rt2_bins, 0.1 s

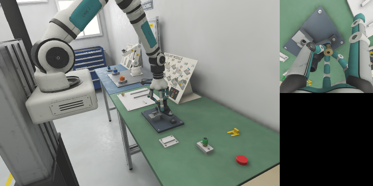R 518 161 74, 0 0 -100, 100 -1 0, 19, tips 0 -16 145, 100 -33 140, 14 17 146, -6 13 146, -90 -29 145. Base. Camera 161 -628 515, 27 88 -40, 94 -33 -11

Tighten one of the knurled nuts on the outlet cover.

0 128 128 128 128 127 121 249 128 128 128 128 128 128 128 128 128 128 128 128 128 128 128 128 128 128
